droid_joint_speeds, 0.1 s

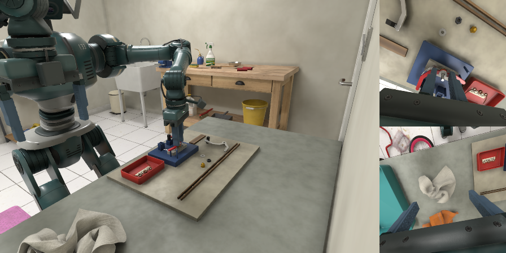R joints 116 48 -101 93 -73 97 -135, 476 -250 266, 0 0 -100, 0 100 0, 110. L joints 93 33 -105 96 -89 77 77, 474 133 73, 0 1 -100, 25 -97 -1, 26. Torso joints 383. Base. Camera 922 -445 413, -53 77 -37, 83 56 -3

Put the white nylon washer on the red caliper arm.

[0.00, -0.01, 0.00, -0.01, 0.00, 0.00, 0.00, 0.00, 0.19, 0.06, 0.15, -0.11, 0.28, 0.28, -0.12, 0.82, -0.001, 0.000, 0.000, 0.00]
